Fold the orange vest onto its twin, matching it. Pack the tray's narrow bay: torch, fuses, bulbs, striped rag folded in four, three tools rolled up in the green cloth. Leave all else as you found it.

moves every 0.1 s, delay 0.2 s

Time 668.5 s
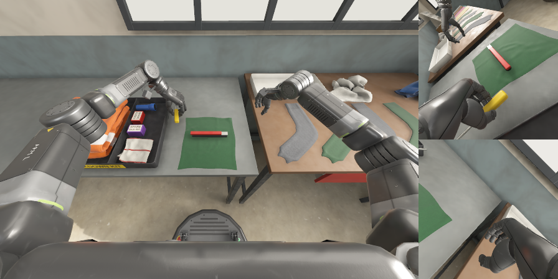C555 R562617377500600500478500597036t515521624i521572625m504572625r487573622l472575610e611577288 L460625377484599500401484498015t516468624i520436625m504439625r488441622l473440609e417566308 E500552

L522492495500481501500
L522493495500481501500
L522494495499482501500t499475490i500516494r500503499
L522495495499482501500
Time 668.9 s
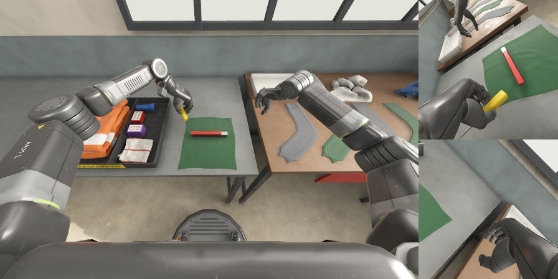C555 R562617377500600500478500597036t515521624i521572625m504572625r487573622l472575610e611577288 L469620375482598496405482474015t516468624i520436625m504439625r488441622l473440609e414563308 E500552

L522496495500481500500
L522497494500481500500
L521498495499482501500
L521499495499482501500
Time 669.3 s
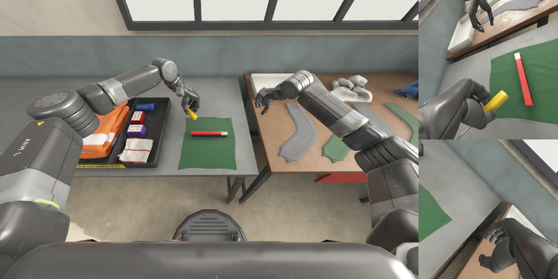C555 R562617377500600500478500597036t515521624i521572625m504572625r487573622l472575610e611577288 L478619374482598490415480451015t516468624i521437625m504439625r487441622l473440609e416561309 E500552

L521500495500482501500e513492505
L520500495500481500500
L520501495499481500500
L520502495499481500500
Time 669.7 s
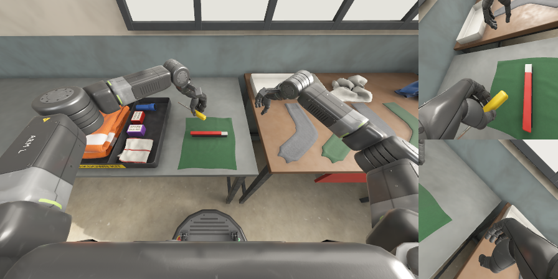C555 R562617377500600500478500597036t515521624i521572625m504572625r487573622l472575610e611577288 L487619372484598485430478432015t516468624i521437625m504439625r487441622l473440609e419558311 E500552

L520503494499482501500
L520504494500482501500
L519505493500482500500
L520505493500482500500
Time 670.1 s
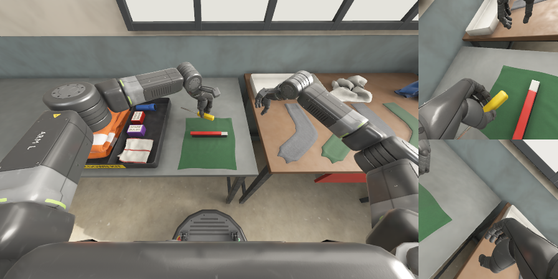C555 R562618377500600500478500597036t515521624i521572625m504572625r487573622l472575610e611578288 L496621370488597480452477415015t516468624i521437625m504439625r487441622l473440609e427557313 E500552

L519508492499482500500e522501504
L517510491500484500500
L512511492500487500500
L508511493500492500500
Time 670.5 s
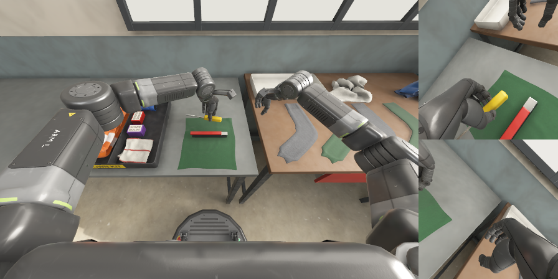C555 R562618377500600500477500597036t515521624i521572625m504572625r487573622l472575610e611578288 L504623367493597477472476407015t516468624i521437625m504439625r487441622l473440609e433558314 E500552

L504511495500495499500
L502506496
L500502498500499500500t498475490
hold
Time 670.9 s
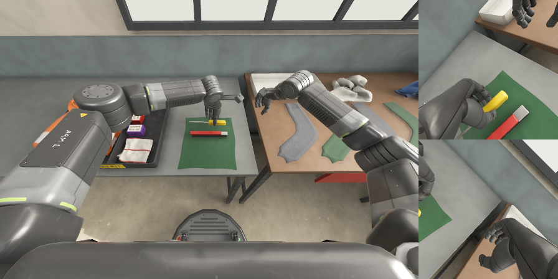C555 R562617377500600500478500597036t515521624i521572625m504572625r487573622l472575610e611577288 L508628365496597477484476404015t516468624i521437625m504439625r487441622l473440609e437560314 E500552

hold
hold
hold
hold
L498499499
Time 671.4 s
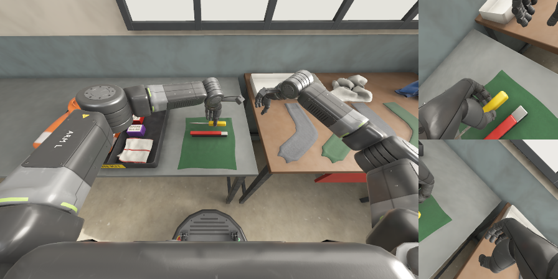C555 R562617377500600500478500597036t515521624i521572625m504572625r487573622l472575610e611577288 L508628365496597476485476404015t515468624i521437625m504439625r487441622l473440609e438560314 E500552

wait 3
L499500499
L499501498
L499503498501499499500
L499504497
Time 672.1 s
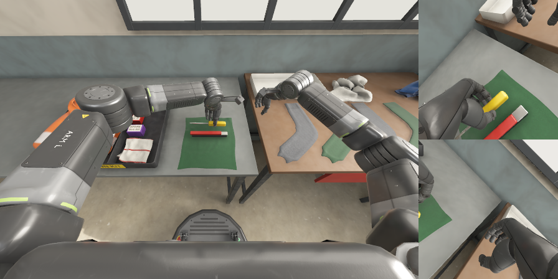C555 R562617377500600500478500597036t515521624i521572625m504572625r487573622l472575610e611577288 L508629365496597476485476404015t515468624i521437625m504439625r487441622l473440609e437560314 E500552

L499505497
L500505496
L500504497
L500503497501499500500
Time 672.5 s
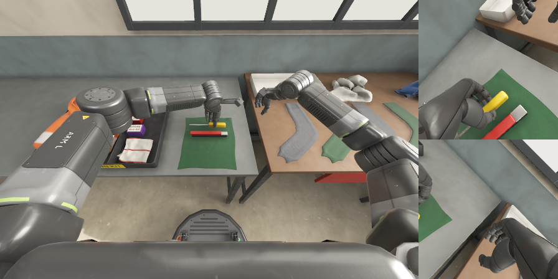C555 R562617377500600500478500597036t515521624i521572625m504572625r487573622l472575610e611577288 L508631364497597477486477404015t515468624i521437625m504439625r487441622l473440609e437562314 E500552

hold
hold
hold
hold
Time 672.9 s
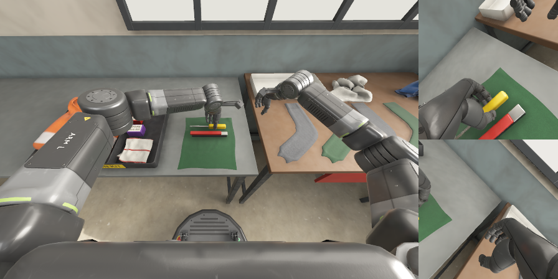C555 R562617377500600500478500597036t515521624i521572625m504572625r487573622l472575610e611577288 L508632363497597478487478403015t515468624i521437625m504439625r487441622l473440609e437562314 E500552

L499500499
L499502499
L499504499
L499504499
L499503499
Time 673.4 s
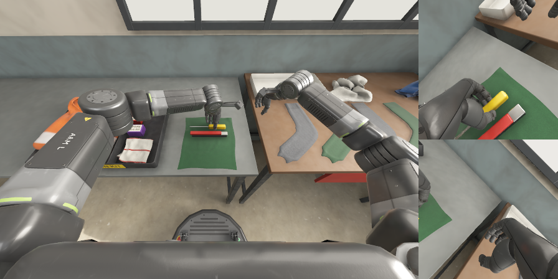C555 R562617377500600500478500597036t515521624i521572625m504572625r487573622l472575610e611577288 L508634363497597478487478403015t515468624i521437625m504439625r487441622l473440609e437563314 E500552

L499503499
L499503499
L499503499
L499503499
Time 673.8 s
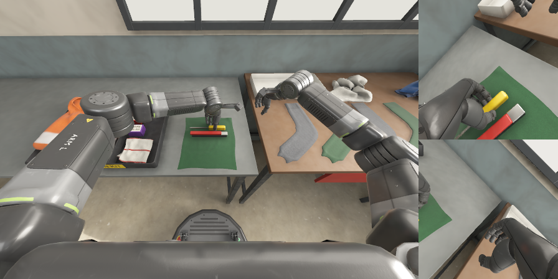C555 R562617377500600500478500597036t515521624i521572625m504572625r487573622l472575610e611577288 L508635363497597478487478403015t515468624i521437625m504439625r487441622l473440609e437564314 E500552

L499498499
hold
hold
hold
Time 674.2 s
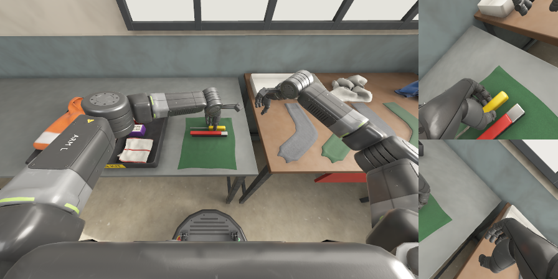C555 R562617377500600500478500597036t515521624i521572625m504572625r487573622l472575610e611577288 L508636363497598478487478403015t515469624i521438625m504439625r487441622l473440609e437564314 E500552

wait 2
L499499499t500483494i500509497m500506497r500503499
L499499500t500496499i500502499m500501499r500501500
Lt500501500i500499500m500499500r500499500l500499500
Lt500501500i500499500m500498500r500498500l500498500
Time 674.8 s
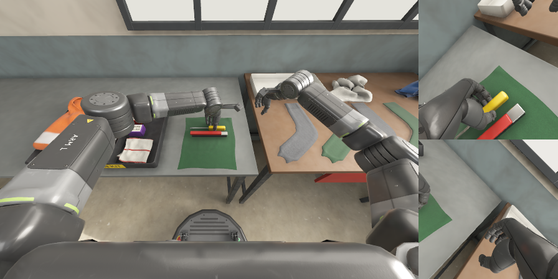C555 R562617377500600500478500597036t515521624i521572625m504572625r487573622l472575610e611577288 L508636363497597478487478403016t515469624i521437625m504439625r487441622l473440609e437564314 E500552

Lt500501500i500498500m500498500r500497500l500497500
Lt500502500i500498500m500498500r500497500l500497500
Lt499505500i500495500m500495500r500493500l500493500
Lr500493500l500491500
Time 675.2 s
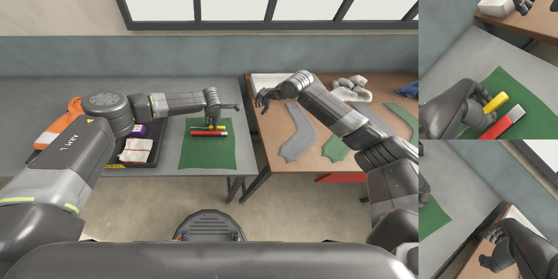C555 R562617377500600500478500597036t515521624i521572625m504572625r487573622l472575610e611577288 L508636363497597478487478403020t515471624i521435625m504437625r487439622l473438609e437564314 E500552

Lt500502500i500498500
hold
Li500500501m500499500
L499498500
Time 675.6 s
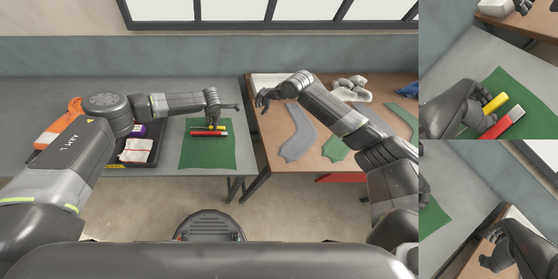C555 R562617377500600500478500597036t515521624i521572625m504572625r487573622l472575610e611577288 L508636363497597478487478403029t515475624i521431625m504432625r487431622l472429609e437564314 E500552

L499498501
hold
hold
hold
L499497500
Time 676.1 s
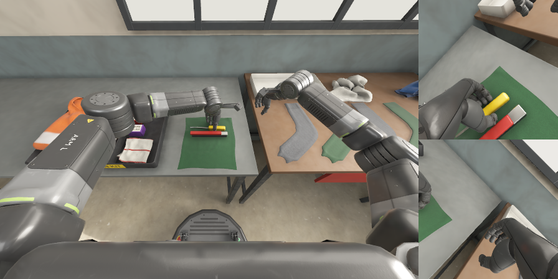C555 R562617377500600500478500597036t515521624i521572625m504572625r487573622l472575610e611577288 L508635364497597478487478403029t515475624i521432626m504431625r487431622l472429609e437564314 E500552

L499495500
L499492500
L499490499501500500500
L499487499
L499486499502500499500
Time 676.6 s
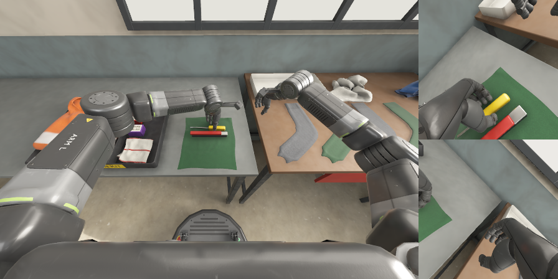C555 R562617377500600500478500597036t515521624i521572625m504572625r487573622l472575610e611577288 L508633364497598478487478403029t515475624i521431626m504431625r487431622l472429609e437563314 E500552

L499487499
L499489499
L500491499501501500500
L499493499
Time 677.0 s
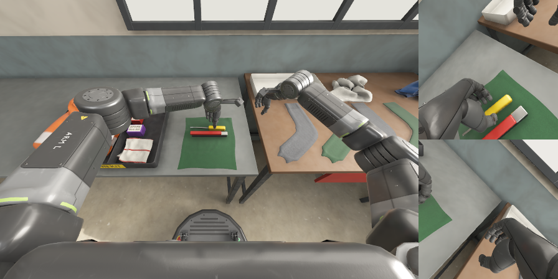C555 R562617377500600500478500597036t515521624i521572625m504572625r487573622l472575610e611577288 L508629364498598480487480403029t515475624i521431626m504431625r487431622l472429609e436561314 E500552

hold
hold
L499499499
hold
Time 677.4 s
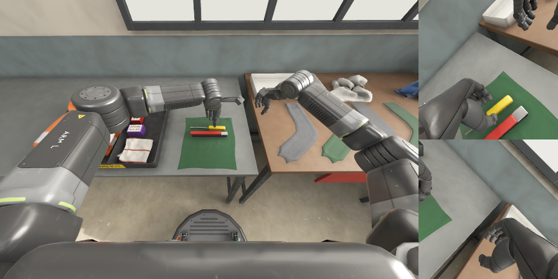C555 R562617377500600500478500597036t515521624i521572625m504572625r487573622l472575610e611577288 L508627364497598481486481403029t515475624i521431626m504431625r487431622l472429609e435560314 E500552

hold
R496499499t500496500i500504500m500504500r500504500l501504500 L495497500501500500500t500505500i500494500m500495500r500495500l500495500
R493499499 L490495501502500500500t500507500i500492500m500493500r500492500l500492500
R489499499 L483493503503501499500l500494500
R485500499 L479491504503502499500
R479501499500501500500 L473490506504502499500e476492496
R474502500 L469489508505502499500t500501500
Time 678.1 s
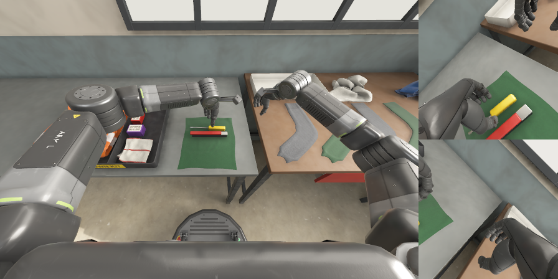C555 R559617377500600500478500597043t515518624i521576625m504576625r487577622l473579610e609578289 L503625365498599484485483402042t515482624i521424626m504424625r487423622l472422609e429559313 E500552

R470503500 L466491510505502499500
R466505500 L467493511505502499500
R464505500500501499500 L471497511505502499500
R464505501499501499500 L475500511504501500500
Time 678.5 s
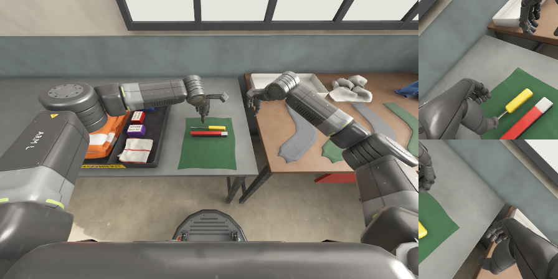C555 R551619378500600500478500598043t515518624i521576625m504576625r487577622l473579610e605580292 L493622369498599489483489402044t515482624i521424626m504424625r487423622l472422609e421557311 E500552

R463505501 L479503511504501500500
R464507501 L481504511503501499500
R465509501499500500500 L484507510503501499500
R467511502e475503511 L486509510e496503498
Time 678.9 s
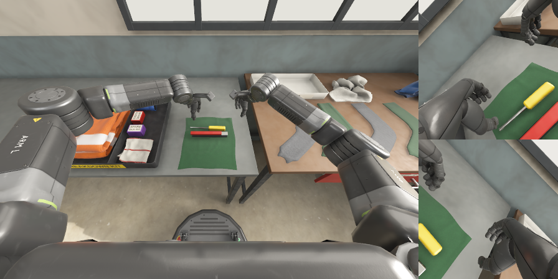C555 R535622378500600499479501598043t515518624i521576625m504576625r487577622l473579610e594583299 L482623374499600496480496402044t515483624i521424626m504424625r487423622l472421609e413558308 E500552

R474515502 L492513508502500500500
R483517501 L496515506
R490516500 L499515502
R495511500 L500511501
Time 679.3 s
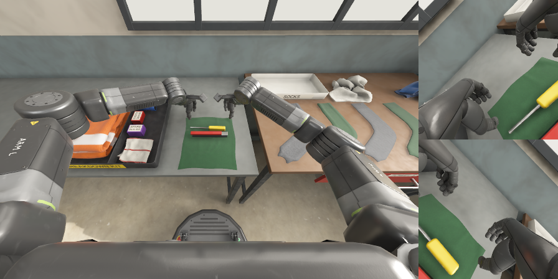C555 R524626379501600498479502598043t515518624i521576625m504576625r487577622l473579610e587584302 L478626378500600498480498402044t515483624i521424626m504424625r487423622l472421609e412560307 E500552

R498506500 L501506500
R500501499 L500502499
hold
hold
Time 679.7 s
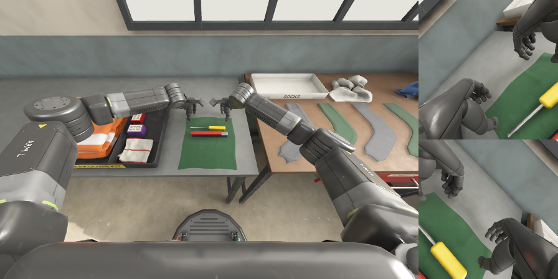C555 R521632380501600498479502598043t515518624i521576625m504576625r487577622l473579610e584586301 L478632379500600499480499402044t515483624i521424626m504424625r487423622l472421609e413563307 E500552

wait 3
R501499500 L501499499
hold
R501499499
hold
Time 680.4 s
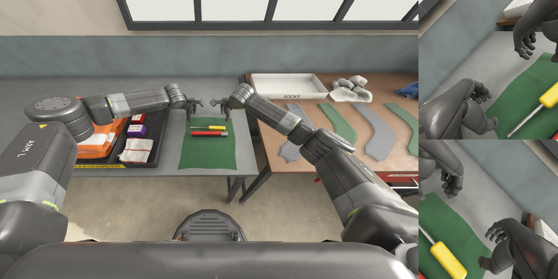C555 R522632380501600498479502598043t515518624i521576625m504576625r487577622l473579610e584586301 L478632379500600499480499402044t515483624i521424626m504424625r487423622l472421609e413563307 E500552

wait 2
R500500499 L501500499
R500501499 L501501499
R500503499 L500503499
R500504498 L500504499
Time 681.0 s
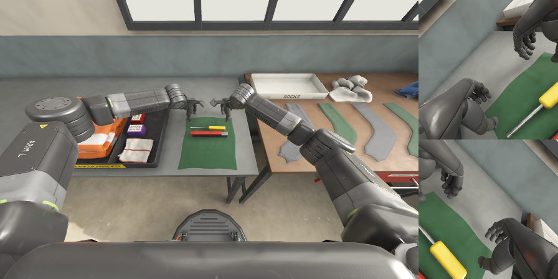C555 R522632380500600498479502598043t515518624i521576625m504576625r487577622l473579610e584586301 L478632379500600499480499402044t515483624i521424626m504424625r487423622l472421609e413563308 E500552

R500505498500499500500 L500505499
R500505498 L500505499
R500504499 L500504499
R500503499 L500502499
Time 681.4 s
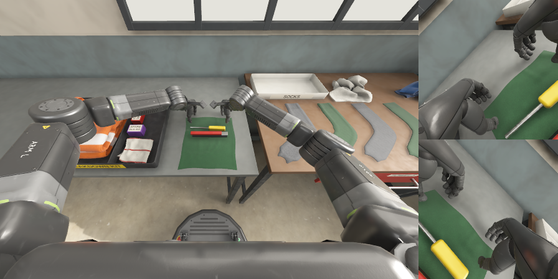C555 R522634379501600498479502598043t515518624i521576625m504576625r487577622l473579610e584587301 L478634379500600499480499402044t515483624i521424626m504424625r487423622l472421609e413564308 E500552

hold
hold
L500499499
hold
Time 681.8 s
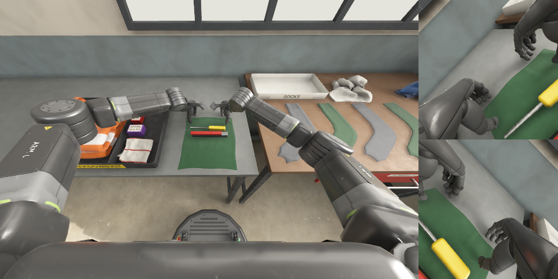C555 R522635379500600498478502598043t515518624i521576625m504576625r487577622l473579610e584588301 L478635379500600499480499402044t515483624i521424626m504424625r487423622l472421609e414565307 E500552

hold
R500500499 L501500499
R500501499 L501501499
R500503499 L500503499
R500503499 L500504499
R500504499 L500504499
R500504499 L500503499
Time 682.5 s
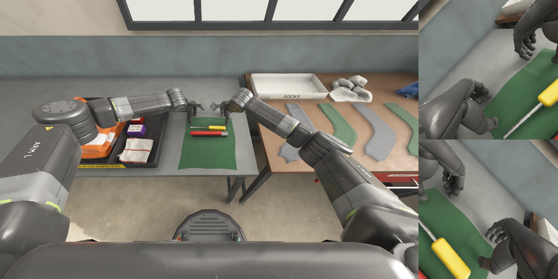C555 R522636379500600498478502598043t515518624i521576625m504576625r487577622l473579610e584588300 L478636379500600499480499402044t515483624i521424626m504424625r487423622l472421609e414565307 E500552

L500504499
R500505498 L500505499
Ri501501501
Li500499500
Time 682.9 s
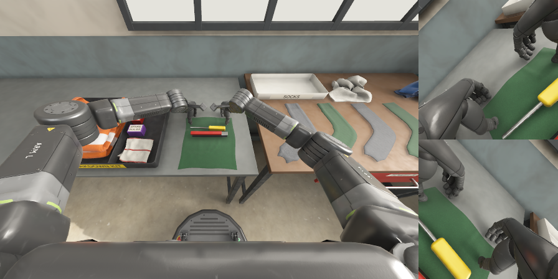C555 R522637380500600499478501598043t515517624i521576625m504576625r487577622l473579610e583589301 L478637380500600499480499402044t515483624i521424626m504424625r487423622l472421609e414566308 E500552

hold
Ri501502500
R500505498
Lt501499500
Ri500502501 Lm500499500
Ri500502501 Li501498500
hold
R500505498500500500500
Lt501499500
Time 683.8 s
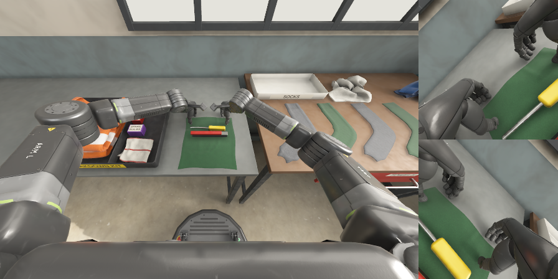C555 R521637380500600499479501598044t515517624i521576625m504576625r487577622l473579610e583589301 L478637380500600499480499402044t515483624i521424625m504424625r487423622l472421609e414566308 E500552

R500504498500500499500t501500500 L500504498500501500500
Ri500503500
Lm501500501
hold
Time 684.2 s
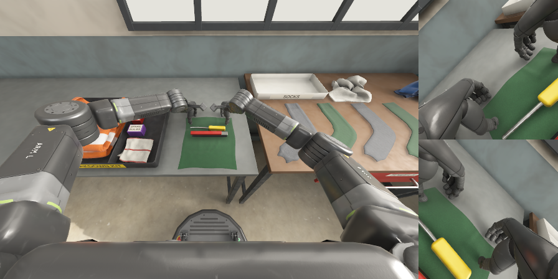C555 R521637380500600500479500598044t515517624i521576626m504576625r487577622l473579610e584589301 L478637380500600499479499402045t515483624i521423625m504423625r487423622l472421609e414566308 E500552

hold
Rt501505500i500495500m500495500r500494500l500497500 Lt500494500i499505500m500505500r500507499l500504500
R501505498t500511500i500489500m500490500r500488500l500491500 L500505497t500489500i499511500m500510500r500512499l500510500
R501505497t500511500i500488500m500489500r500488500l500490500 Lt500488500i500512500m500512500r500511500l500511500
Rt501507499i500496499m500499500r501496500 L499504496t501492499i500503500m500502500r500503500l500505500
R502505497t503525492i500488496m500494498r501497500l500494499 L498505497t503474492i500512497m500506498r500503500l500504500
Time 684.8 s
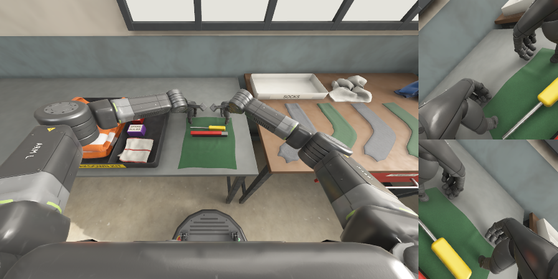C555 R521637380500600500479500598036t515521624i521573626m504571625r487571622l473575610e584589301 L478637380500600499479500402036t515479624i521428625m504428625r487430621l472426610e414566308 E500552

Rt505540482i499480492m500490496r500497500l500495499 L498505498t505460482i499521493m500511496r500504500l500504500
R501503497t505539480i499479492m500488496 L498504497t505462480i499523491m500512495
R500502496t503523487i499485495m500492498r500497500l500497500 L499502496t503479489i499515494m500509497r500505500l500505500
R501503496t503519490r500496500l500497500 L499503496t502487494i499512496m500504500r500505500l500505500
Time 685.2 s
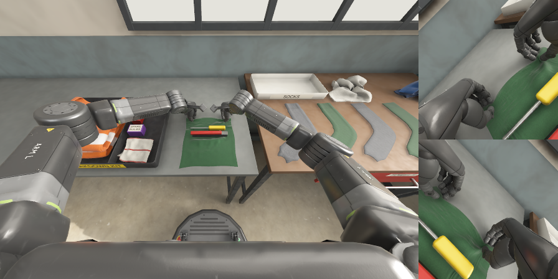C555 R522637379500600500479500598000t517545618i521558622m504561623r488564622l473565609e584589300 L478638379500600499479499402000t517452617i521443623m504439623r487436622l472434610e414567308 E500552

R501504496t502513494i500485495r500496500l500496500 L499503496t501493497i500510497m500501501r500505500l500505500
Rt501507498i501487497m501495500r500495499l500496500 L499504496t499522508i501495502m500491504r500496500l500495500
Rt500500501i501491498m501498500l500496500
R500499499500500500500t499498502i500493499m500498501r500497500l500497500 L500499500500500500500i500494502
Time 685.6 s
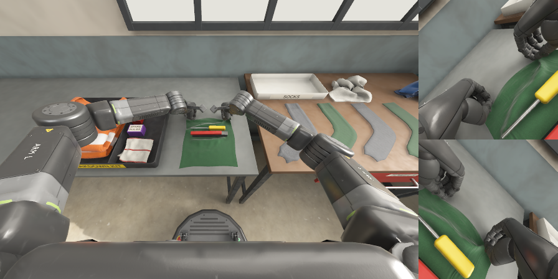C555 R522637378500600501479499598000t517550617i520560624m504558623r487559622l473561609e585590300 L478637379501600500479500402000t516448617i520442624m504446622r487442622l472440610e413567307 E500552

Rt499501501i499494498m500498500r500497500l500497500 Lt499509502i500494502m500495502
Ri499494498 Lt499507502i500495502m500495502
Rt500503499i500494498m500498499r500498500l500498500 Lt499505501i500497501m500499501
R500500499m500497499 Lt499504501
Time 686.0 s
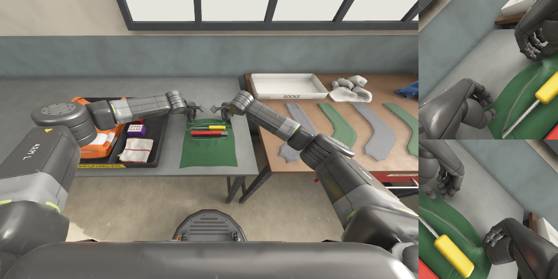C555 R522637378500600501479499598000t517547620i521556624m504555624r487554622l472556609e585590300 L478637379501600500479500402016t516468624i521437625m504437625r487437622l472434610e413566307 E500552

Rt499500500i500496499m500499500r500499500 Lt499504500i500498500m500501499
Rt499497502i500498500 Lt499503500
Rt499495502m500501501l500499500
Rt499495502i500499500r500499500
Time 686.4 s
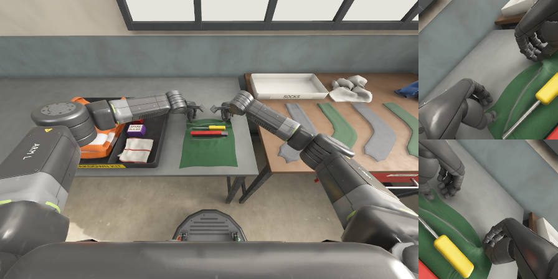C555 R522637378500600501479499598000t517546620i521556624m504555624r487553622l472555609e585590299 L478637379501600500479500402020t515471624i521435626m504437625r487437622l472434610e413566307 E500552

Rt499495502l500499500 Li500500499
Rt499495502 Lt499501500
Li500501500
Rr500499500l500499500 Lt499500500
